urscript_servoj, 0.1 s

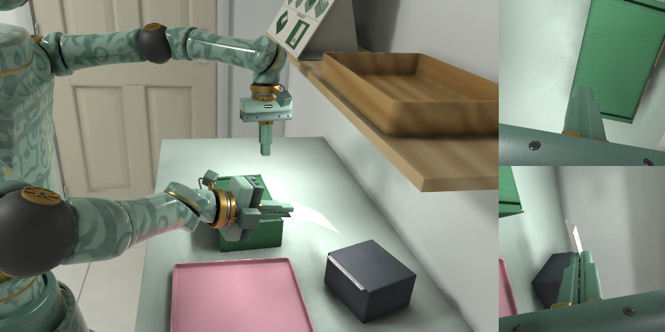R joints 95 53 -109 111 -2 -51 30, 646 -204 939, 94 26 -23, 23 6 97, 0. L joints 112 -3 -106 38 145 -99 -17, 642 6 973, 2 -13 -99, -100 -7 -2, 0. Torso joints 253. Base. Camera 467 -878 1366, 14 89 -43, 99 -14 3
servoj([1.6590, 0.9329, -1.9082, 1.9431, -0.0301, -0.8982, 0.5265]) # right
rq_move(255) # right
servoj([1.9502, -0.0588, -1.8481, 0.6613, 2.5236, -1.7317, -0.2921]) # left
rq_move(255) # left
set_torso([0.253])
set_base([0.000, 0.000, 0.0000])

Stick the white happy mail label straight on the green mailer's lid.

servoj([1.6051, 0.8484, -1.8585, 2.0474, 0.1105, -1.1710, 0.5400]) # right
servoj([1.9524, -0.0563, -1.8483, 0.6667, 2.5226, -1.7294, -0.2903]) # left
set_base([0.000, 0.000, 0.0007])
